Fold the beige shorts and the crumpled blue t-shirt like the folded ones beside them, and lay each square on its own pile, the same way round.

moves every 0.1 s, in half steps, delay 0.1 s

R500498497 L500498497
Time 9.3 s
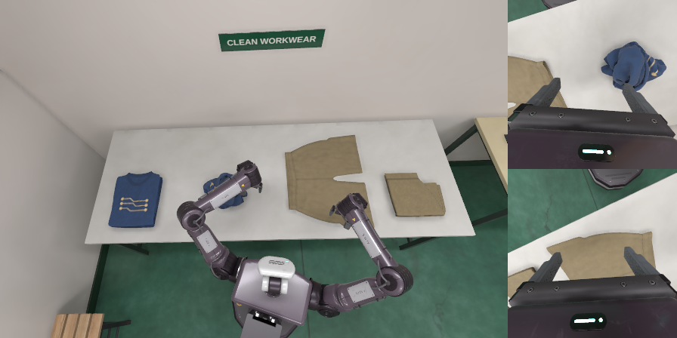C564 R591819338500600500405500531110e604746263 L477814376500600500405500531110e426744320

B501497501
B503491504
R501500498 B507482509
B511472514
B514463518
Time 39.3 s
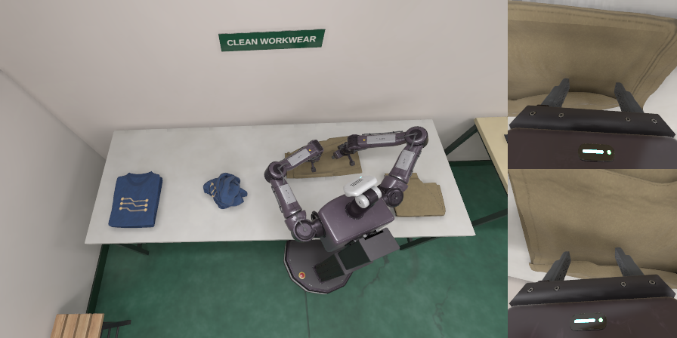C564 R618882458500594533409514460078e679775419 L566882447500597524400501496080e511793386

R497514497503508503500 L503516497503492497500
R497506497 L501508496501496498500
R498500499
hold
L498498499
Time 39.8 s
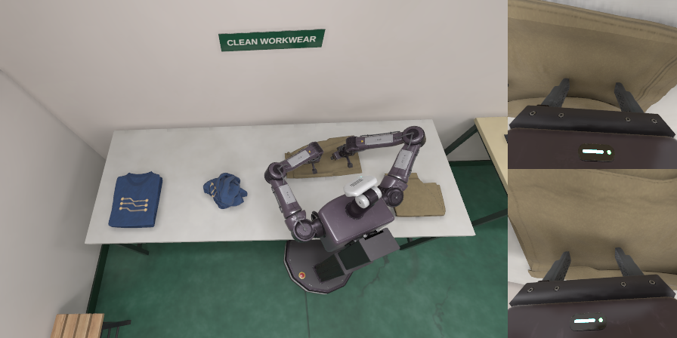C564 R618885458500594534407513464078e677776421 L567885446500597525400502490080e511796386

hold
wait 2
L500498500
R498500499
hold
hold
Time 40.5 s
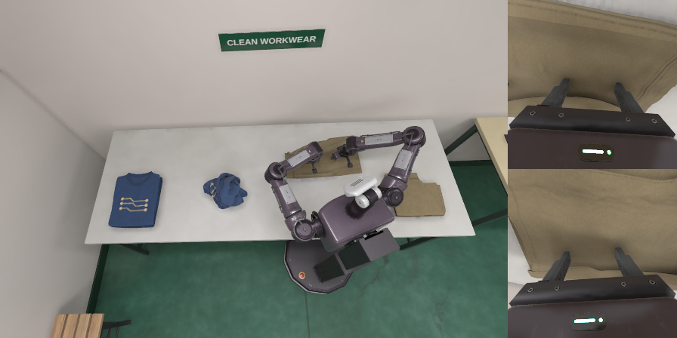C564 R618885458500594534408513464078e677776421 L567885447500597525400502491080e511796387

hold
R500498503 L499498502503500500500
R501498508 L498496506
R500498516503500500500 L497496513503500500500
R500498518506500500500 L497494519506500500500
R500496524506500500500 L498496524507500501500
R499496528506500500500 L499496528508500499500
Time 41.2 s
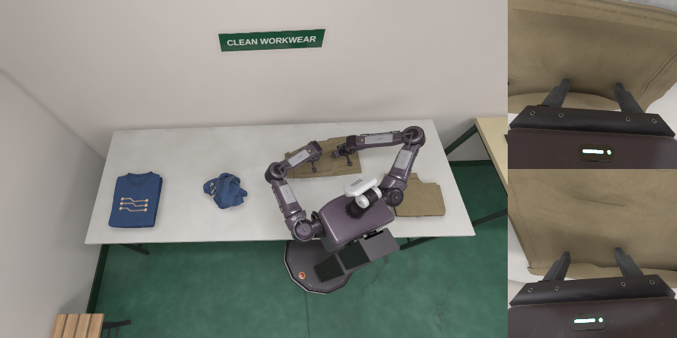C564 R618885462500593536408514464078e677776421 L567884450500596528400503491080e511796387

R498498533507500501500 L501498530508500499500
R498498533507500501500 L498498530507500501500
R498496533507500501500 L500498531507500501500e515500505
R498496533508500499500e491510508 L498498533508500499500e515498505
R500498534507500498500 L498498533508500499500
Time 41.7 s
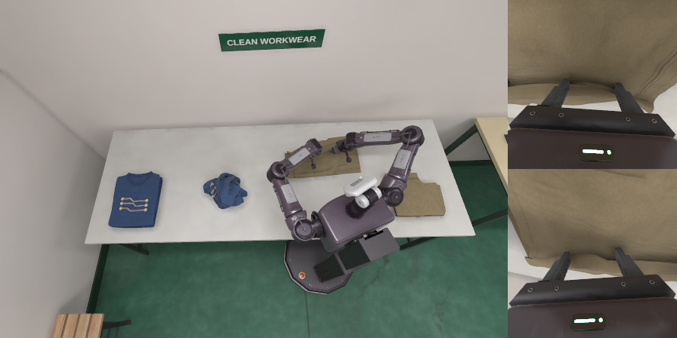C564 R618884471499591541407515465078e675777422 L567884459500594535400503491080e514796388

R500498534506500500500 L500496531507500501500
R500498534507500501500 L500496531507500501500
R500498534508500499500 L498498530508500499500
R500498534508500499500 L497498531508500499500
R498498533506502500500 L498498533506500500500
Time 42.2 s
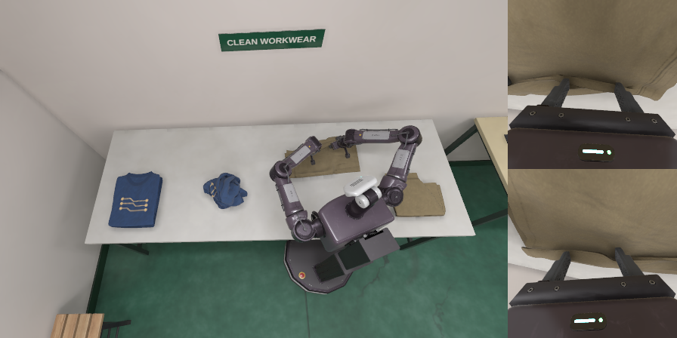C564 R618884481499588547408517466078e674778423 L567884469499591541400503491079e517797389

R500498534506502500500 L500500531506500500500
R500500534508500499500 L500498531508500499500
R500498534508500499500 L498498533508500499500
R500498534507500498500 L500498531508500499500
R500500531507500498500 L498498530507500501500
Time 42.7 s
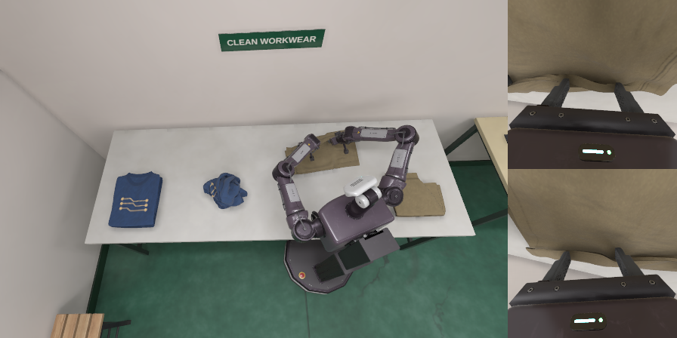C564 R618884491499585552407519467078e671780425 L566884479500588547400504491079e522800390

R498500530507500501500 L496500529507500501500
R501500527506500500500 L500500524506500500500
R500500521506500500500 L500498518506500500500e520504507
R501502514 L498498514
R502502510 L498498509503500500500
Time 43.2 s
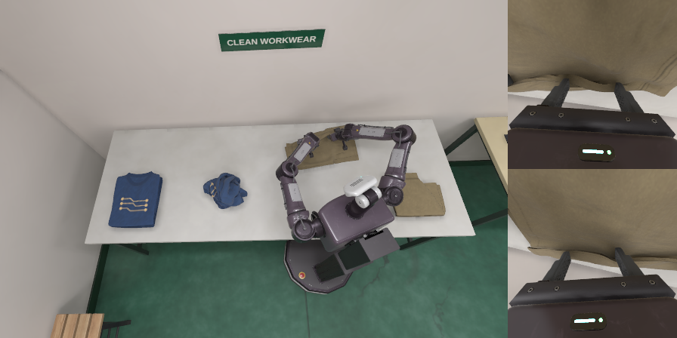C564 R617884499499583556408521468078e669781426 L566884486500585552400505492079e526801391

R500502506501502498500
L500498500
L498498499
R500502497501500498500
hold
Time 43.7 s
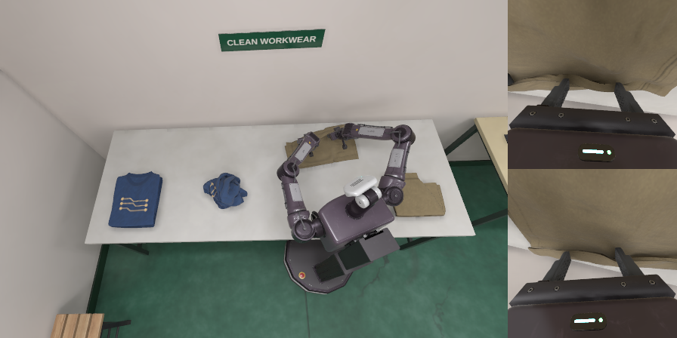C564 R617884501499582557407521469078e668781426 L566884488500585553400505492080e527802392

hold
R501502496500498503500 L499492504
R502502494498498509500 L498482511
R502500491497496516500 L501474514
R501498490497492519500 L501468514
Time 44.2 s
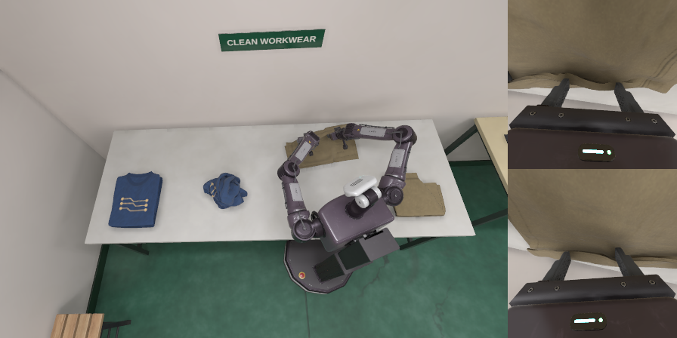C564 R618884501495582557407517468078e671782426 L566883490500585553400505492080e528801392

R499498492496492520500e530504486 L500468506499504502500
R498498493497494519500e516498490 L501472496496512502505
R497496495499496510500 L505476475495518503500
R498496496 L511478454492524503508
L515484436492528503500e465468491
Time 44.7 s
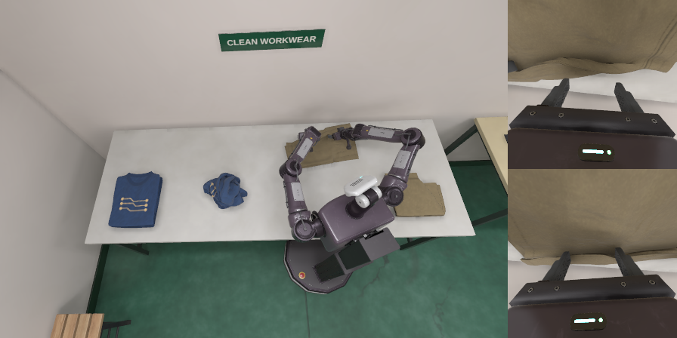C564 R618884500479582554408501462078e679782422 L567875490502586551400503500080e529797392

L520486430492528503500
L522492432489526504500
L522498437488526505500
L525508443486528507500
L527516447484528507503
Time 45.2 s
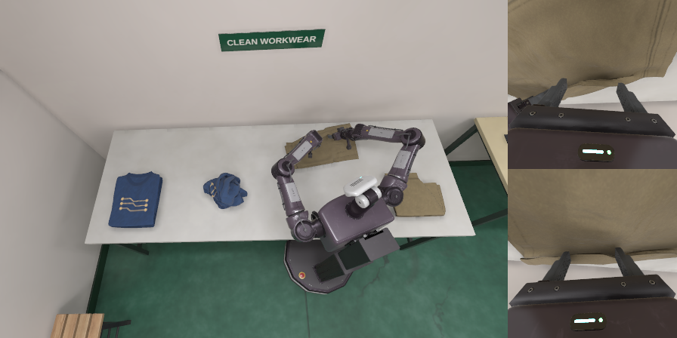C564 R618884500479582554408501462078e679782422 L573872473511591540403500526088e520790389

L525526453482528506500
L520532462484526507500
L511534475488518505500
L502534489493510502500e525514508
L498528496
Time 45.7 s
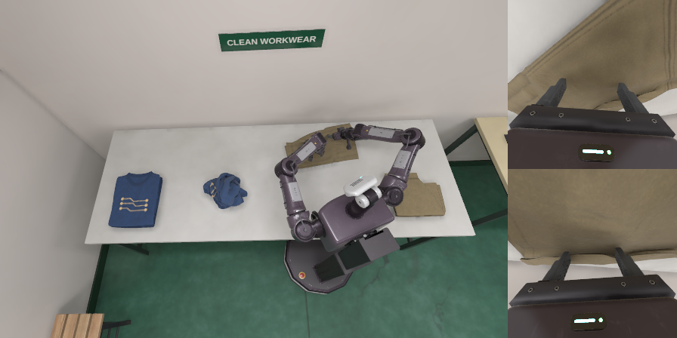C564 R618884500479582554408501462078e679782422 L579880462513596524412500548091e524791390

L500520497
L498512496
hold
hold
hold
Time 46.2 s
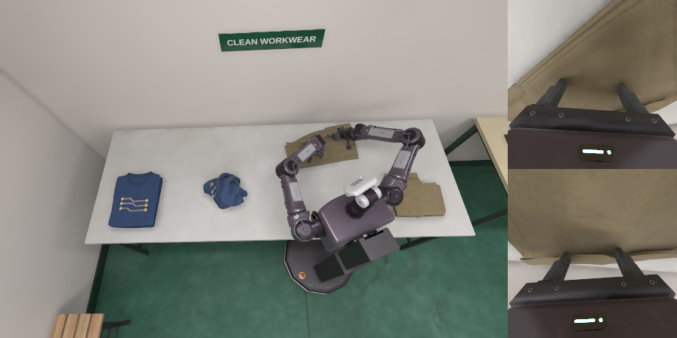C564 R618884500479582554408501462078e679782422 L579885462513597522413500550091e525793391

hold
L498500499
L498502499
hold
L500500497500500500497
L500500497500500500509
L500500494
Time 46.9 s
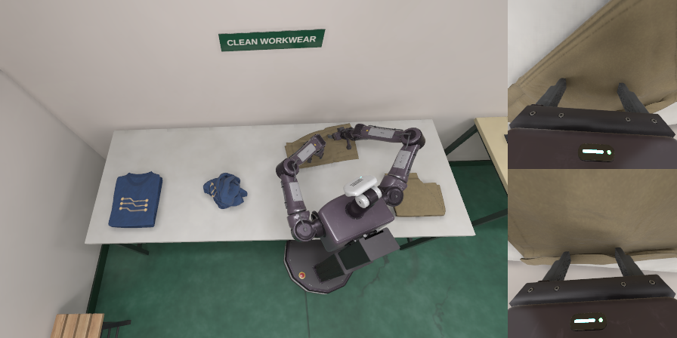C564 R618884500479582554408501462078e679782422 L579886462513597522413500550091e526794391

L501502490
L500502484500502500500
L499502480
L498502475500504500500
L500504469500504500500
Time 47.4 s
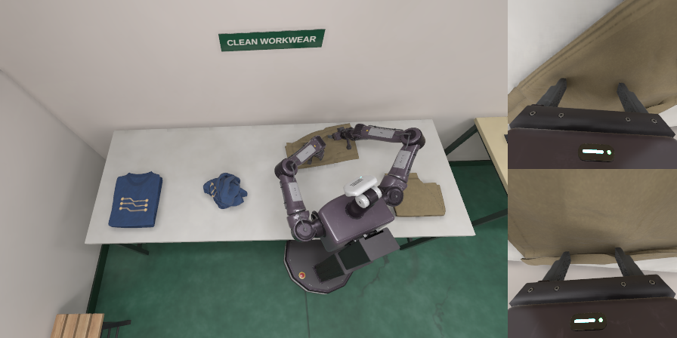C564 R618884500479582554408501462078e679782422 L579886459513597522414500551090e524794390

L502506464500504500500
L500506463500504500500
L500508463500504500500
L500510463499504502500
L500512463497504500500
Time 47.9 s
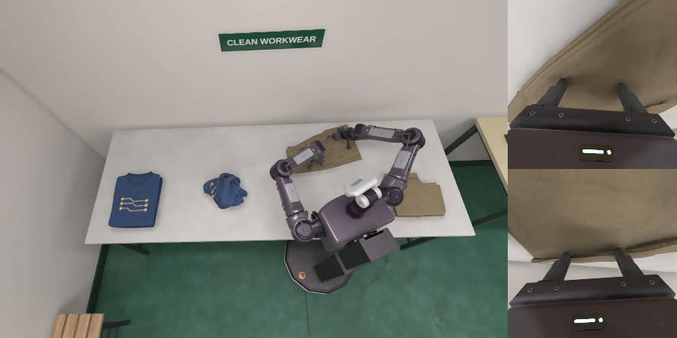C564 R618884500479582554408501462078e679782422 L580887451514596523416500554089e518793389

L499512462497504500500
L498512459499506502500
L498512459
L498512459497504500500
L498512459497506500500
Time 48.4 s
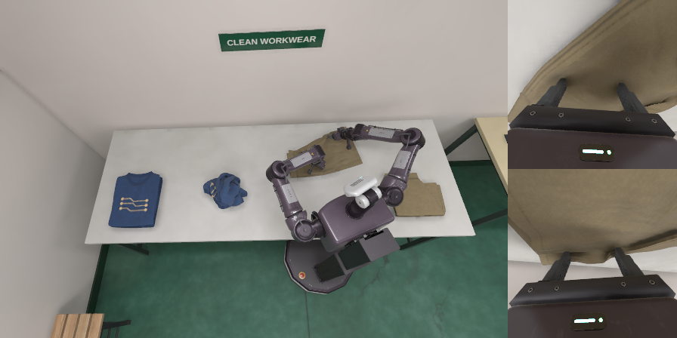C564 R618884500479582554408501462078e679782422 L580887442515596523417500556089e513792387

L498512459497506503500
L498514459497504503500
L499512462497504500500
L496512465497504500500
L496512470499504502500
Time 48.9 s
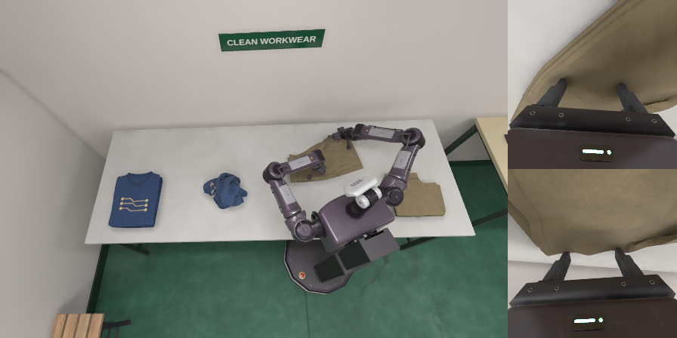C564 R618884500479582554408501462078e679782422 L580887434517596522420500560089e509792385

L497512476
L497512482
hold
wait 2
R498496499 L497510492
R498486499 L497506492
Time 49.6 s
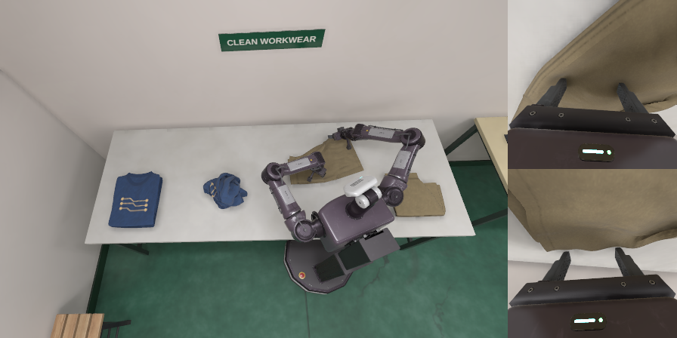C564 R618884500479582554408501462078e679782422 L580887431517596522420500561089e507792384

R500474497 L498498493
R500464497 L497488495
R498458496499500502500 L498480496499500502495
R502466489496500499500 L500478500500492500500
R507482480493500496500 L500482503500482500493
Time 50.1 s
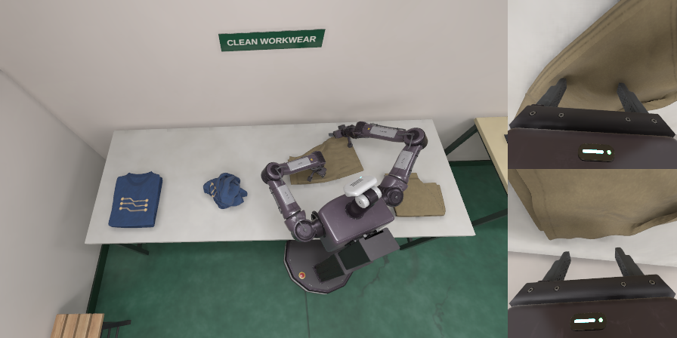C564 R618877500479582553408501462078e681779420 L580884430516597521420500561090e507791384

R513492464490500497500 L499486510499476502500
R517494446487500497500 L500488516499474502494
R523494430488500495500 L503490518500472500500
R525496419488500495500 L501492520500472500495e523498510
R523498415487502494500 L502494523500472500500
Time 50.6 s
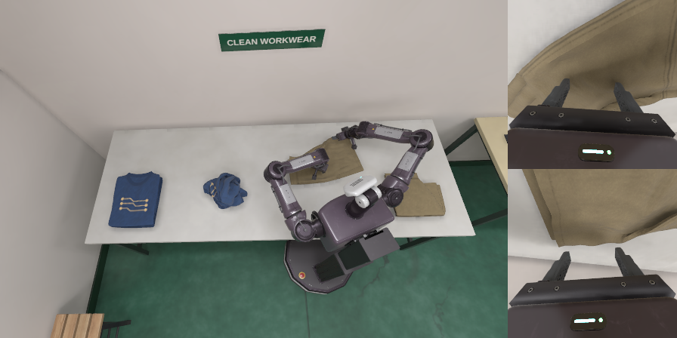C564 R622874488482587545408500462078e686777415 L580881434510597523409500541078e510790385

R522498416485502495500 L500496524500472500496
R517500422485500495500 L499498523500472500500
R512502428488500495500 L499498520500472500495
R507502430488500495500 L499498520500470500500
R506506429487500494500 L497500519500468500496
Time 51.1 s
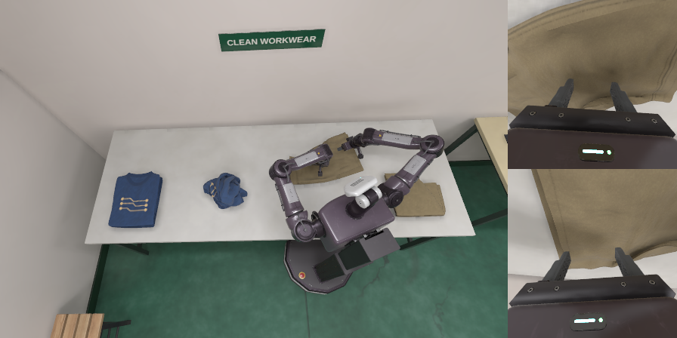C564 R627874466486593534407499462078e695777407 L581880440504597524401500515064e517791388

R505510430487500494500 L498504517500468500500
R504512434488500495500 L498506517500468500496
R504516443488500495500 L497508516502468501500e530508508
R504520453488500495500 L498508514503470500500e530506508
R502524467493500496500 L500510513500480500500
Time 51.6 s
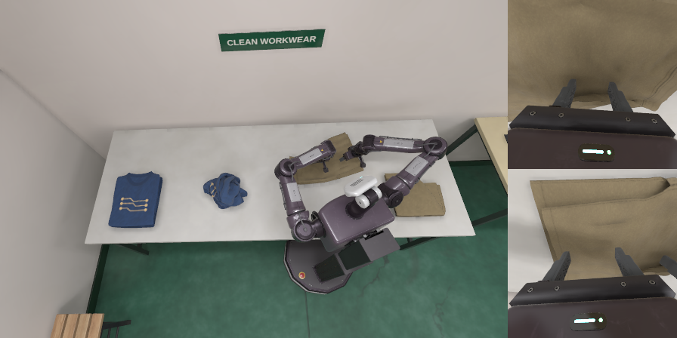C564 R629878448490597523407500462078e697778406 L580882446496597524401500484056e524794390

R499526480496500499500 L499512510500490500500
R499526489 L502512504
R500522494 L502510501
R498512496 L500506500
hold
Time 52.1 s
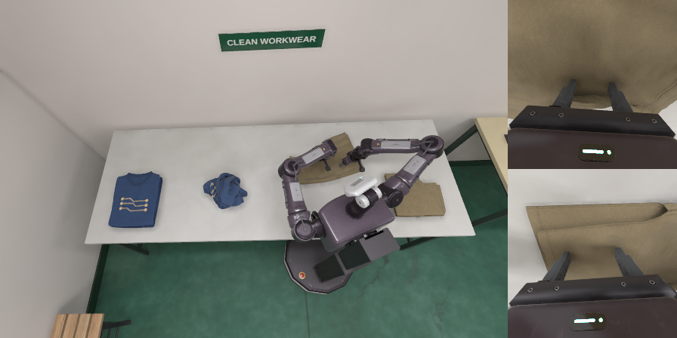C564 R629885444492598519407499463078e695779408 L581885449493597524404500474056e528796391

hold
R500498497
hold
R500502497 L498494496
R498508499 L498492496
R498508499 L498492499
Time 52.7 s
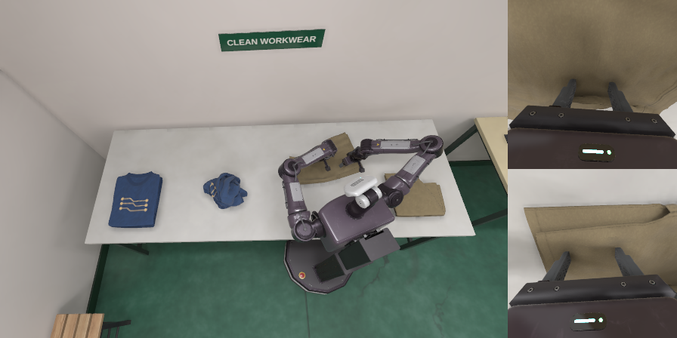C564 R629886443491598519407499463078e695779408 L581885449494597524403500474056e528796391

R500504497 L499494502503500500500
R501502496500502500500 L496496507504500501500
R502502491500504500500 L494498516506500502500
R502502489500506500500 L493498526507500501500
R503502484 L492498530507500501500
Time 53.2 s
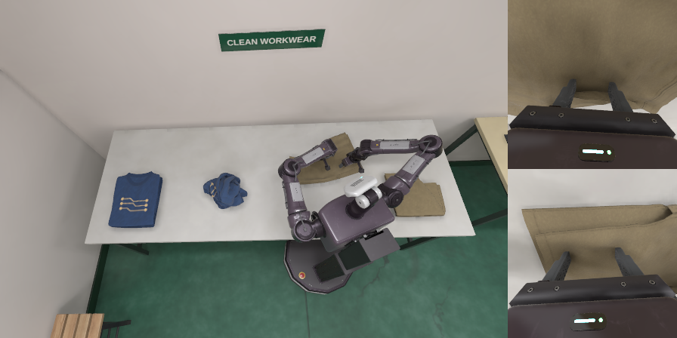C564 R629887443492598519407500464078e694779409 L580884451493596527403500474056e528796391

R504502483500504500500 L488498535509500502500
R504502483500506500500 L489498538509500502500
R502502483 L490498536509500502497
R503502484498504499500 L491498532507500501500e510518503
R503502484498506499500 L491498529507500501500e506520502
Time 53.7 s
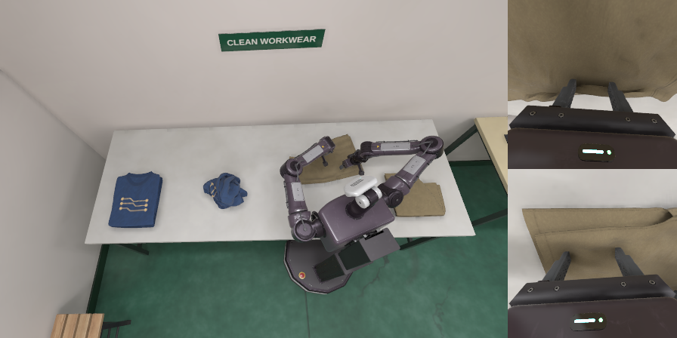C564 R630887440493598520405500468078e696780408 L578884461491594533403500474056e531797392

R503502484 L491498529507500501496e509518502
R503502484499504502500 L494496529509500502500e513518503
R503502484499506502500 L492496528506500502503e516516503
R504502483498506499500 L492498528506500502500
R505502485498504499500 L492498528507500501500
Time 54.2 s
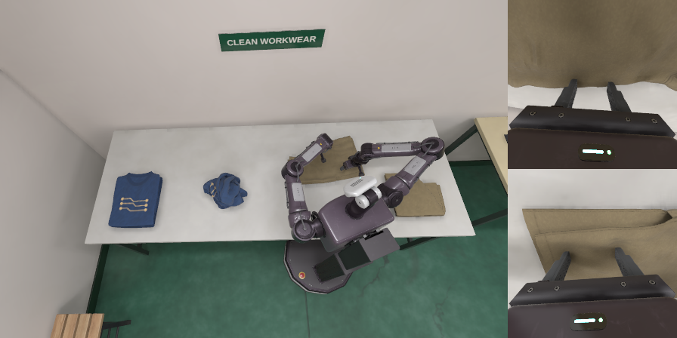C564 R631887437493598520404499472078e697780407 L576884470489591539403500474052e533801392

R503502487500504500500 L492498528507500501500
R503502484500504500500 L491496529509500502500e511520502
R504502483498504499500 L492498528509500502500
R505502485498504499500 L492498525
R502502489499504502500 L495496522504500501500
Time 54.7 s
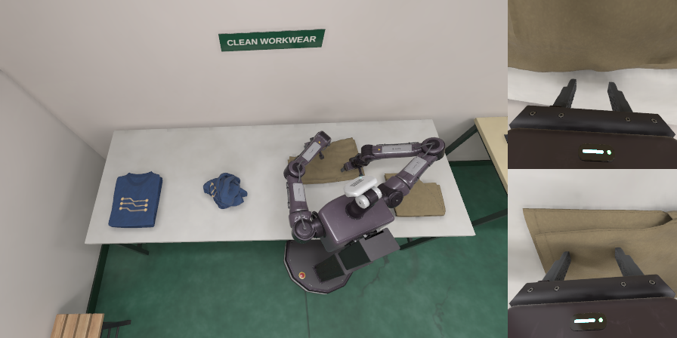C564 R631887434495598521403500476078e697781407 L574884479488588545403500474055e535804392

R502502489499504502500 L496498517506500502500
R502502489 L497498510504500501500
L498498506503500500500
hold
L498498499
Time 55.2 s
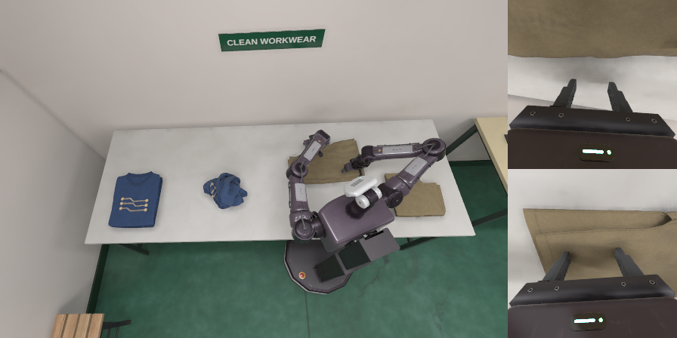C564 R632887433495598520402499478078e698781406 L573883484487587548403500474055e538805393

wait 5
L498498496
hold
L498496496
hold
L498498496
R500496494 L498494493
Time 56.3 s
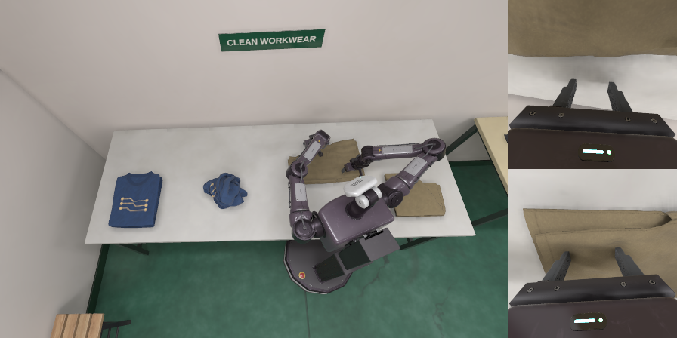C564 R632887433495598520402499478078e698781406 L573883484487587548403500474055e538805393

R501486493 L497482492
R501472496 L495466488
R500456497 L493454484
R498448499 L488450477
R497448497501498498500 L485454469497502500500
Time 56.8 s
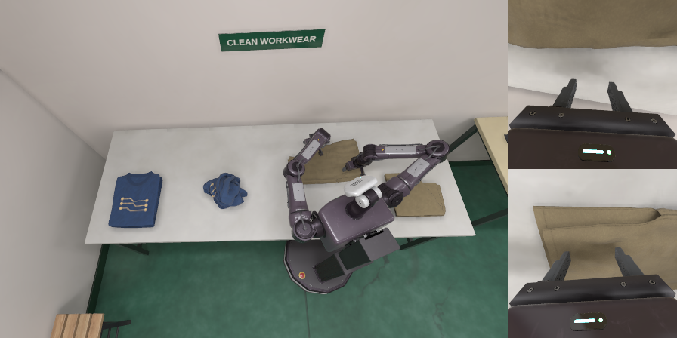C564 R632879432495598520402499478078e700781403 L572875482487587548403500474055e534801392

R497452497501492498497 L482462463496502499500
R498456499500486500500 L478470458491504498500
R497458500500482500500 L476476451489506498497
R496460499500482500495 L476478448489506498500e458482488
R494462500498482499492 L473480445490506499500e459478486
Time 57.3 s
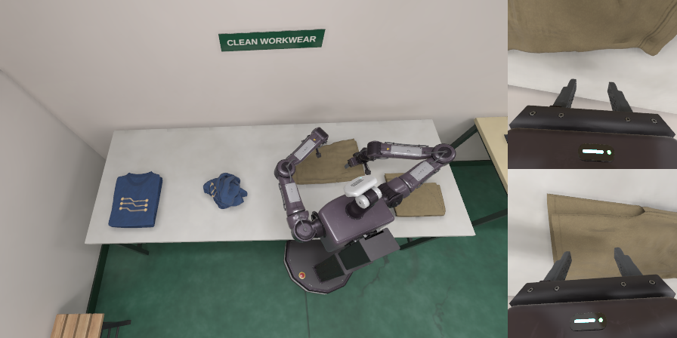C564 R631867433493598520405499467071e704780398 L566867470490590543403500478055e522795390

R493464502500482497500 L469480441490506499500e456480483
R493464502501482498497 L467482437489504498500e453476478
R490466502500480500500 L467484434489504498500e457460473
R490470502500480500496 L465486433489506498500e459450468
R490470505500482500500 L461486429489506498500e454452461
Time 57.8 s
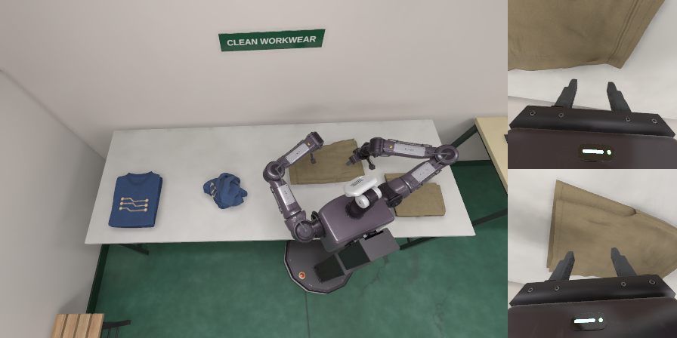C564 R629857434490598518413500450060e704777395 L558862454493594534401499483052e509787384

R489472506500482500496 L457488424489506498497e454458458
R488476505500482500500 L456490420489506498500e455458454
R486480507500482500497 L455492417489506498500e451470450
R486482507501482498500 L452492414489506498496e448484447
R486484507501482498496 L449494412489504498500e447488442
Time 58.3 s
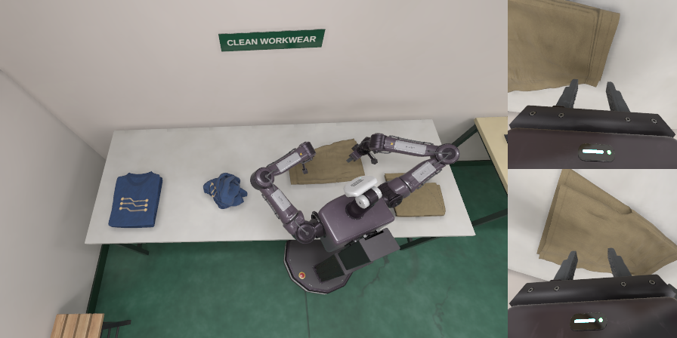C564 R626851436487598515423500436053e703773395 L546859432497597525401499489048e495775371

R484488507500482500500 L449494412489504498500e451488437
R486492507502484501500 L454496418490506499500e458488438
R488494505502488501500 L459498428492504501500
R490496505500490500497 L467498443493502499500e473498455
R495498503500492500500 L476500458496502499500e484490463
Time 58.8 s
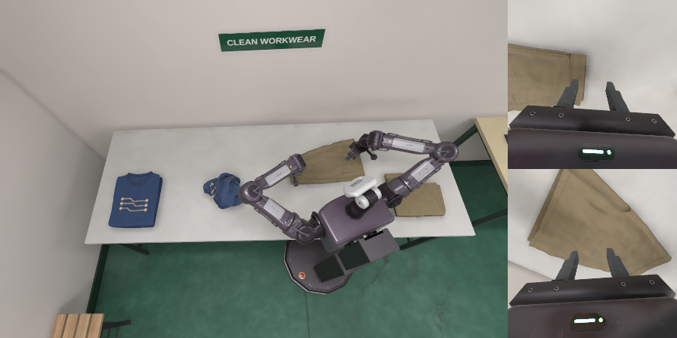C564 R622849438485598514434500425046e700770396 L533858411499599516400500493048e481772353

R496498502500496500500 L485500474497502500500e494486476
L495498488
L498498496
hold
hold
hold
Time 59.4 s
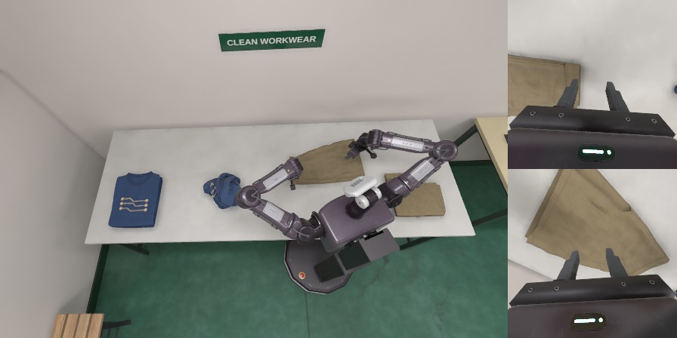C564 R622849439484598513436500423046e699769397 L531858406499599514400500494048e479770347

hold
hold
L500500500
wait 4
R501498498
R506498502500500503500
R509496508499502504500
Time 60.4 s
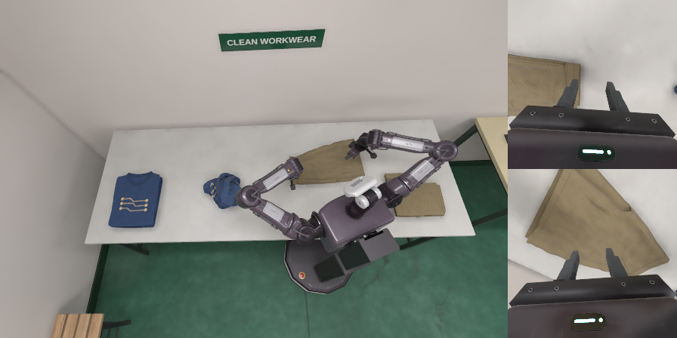C564 R622848439484598513436500423046e699769397 L531858406499599514400500494048e479770348

R512496510499502507500
R515496513498502509500e515514489
R518496516498504511500e516516485
R518498516497502513500e521524484 L500498497
R517500517497500516500e522534487
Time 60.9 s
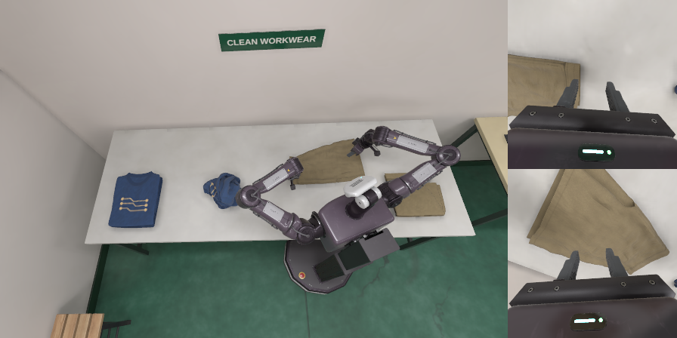C564 R626848443476596512434493425046e704774394 L531858406499599514400500494048e479771347

R518502518497500519500e523540485
R517506517496500520500e522544487
R510510516497498521500e518550492
R503516515498494524500e518562494
R495520512496492526500e510566501
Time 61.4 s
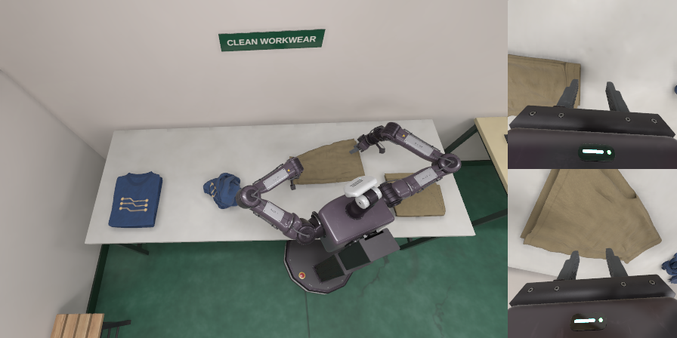C564 R630850449457590508439477424046e711787390 L531858406499599514400500494048e479770347

R485524508496488529500e505568504
R474528506498484530500e499568510
R458530503501480530500e490578518
R444534497501476530500e481582528
R429528494502472531500e470576538
